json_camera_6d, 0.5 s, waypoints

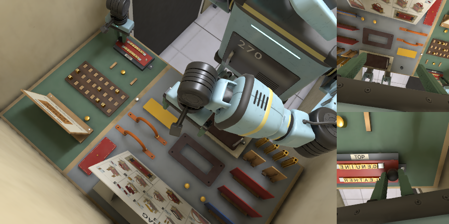R -210 -330 1252, -10 38 92, -88 -46 9, 24. L 42 18 768, -9 36 93, -77 -62 17, 110. Base. Camera 1115, 9 -36 -93
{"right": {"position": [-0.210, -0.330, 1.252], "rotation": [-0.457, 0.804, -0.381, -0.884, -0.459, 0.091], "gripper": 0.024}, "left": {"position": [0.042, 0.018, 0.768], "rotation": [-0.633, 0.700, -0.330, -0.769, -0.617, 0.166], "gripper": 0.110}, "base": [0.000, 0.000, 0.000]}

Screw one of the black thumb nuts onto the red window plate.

{"right": {"position": [-0.207, -0.327, 1.259], "rotation": [-0.996, -0.025, -0.083, -0.008, -0.927, 0.374], "gripper": 0.000}, "left": {"position": [0.040, 0.018, 0.768], "rotation": [-0.633, 0.701, -0.329, -0.770, -0.616, 0.167], "gripper": 0.110}, "base": [0.000, 0.000, 0.000]}
